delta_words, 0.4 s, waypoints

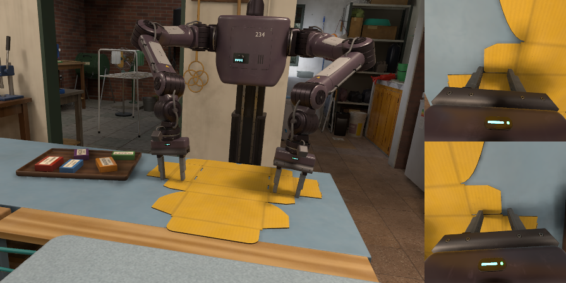R -104 384 968, 10 99 -7, -97 12 19, 55. L 241 384 897, -12 99 -4, -97 -11 21, 55. Base. Camera 1200, 1 26 96, 100 -6 0

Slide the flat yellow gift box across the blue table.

R left 3 up 2 near 16 tipaway 4 tipleft 2 L left 4 up 2 near 16 tipaway 3 tipright 3 B500500500
